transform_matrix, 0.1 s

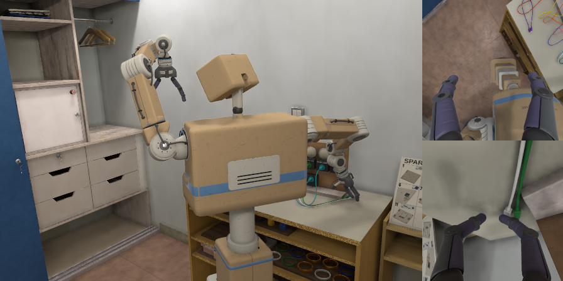R 207 -709 27, -5 -47 -88, 99 -12 0, 23, tips 0 -20 146, 0 20 146. L 332 197 588, 15 -1 -99, 0 -100 1, 126, tips 0 75 146, 0 -74 147. Base. Camera -1090 443 741, 93 -28 -23, -30 -95 -5
right matrix: 0.107 0.993 -0.054 0.207 0.874 -0.120 -0.471 -0.709 -0.474 0.003 -0.881 0.027; gripper: 0.023; thumb: 0.000 -0.020 0.146; index: 0.000 0.020 0.146
left matrix: 0.988 -0.002 0.154 0.332 -0.001 -1.000 -0.005 0.197 0.154 0.005 -0.988 0.588; gripper: 0.126; thumb: 0.000 0.075 0.146; index: 0.000 -0.074 0.147
base: 0.000 0.000 0.000

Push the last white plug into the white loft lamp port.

right matrix: 0.105 0.993 -0.058 0.209 0.875 -0.120 -0.469 -0.709 -0.472 -0.002 -0.882 0.035; gripper: 0.024; index: 0.000 0.020 0.147
left matrix: 0.988 -0.002 0.153 0.333 -0.001 -1.000 -0.006 0.196 0.153 0.006 -0.988 0.588
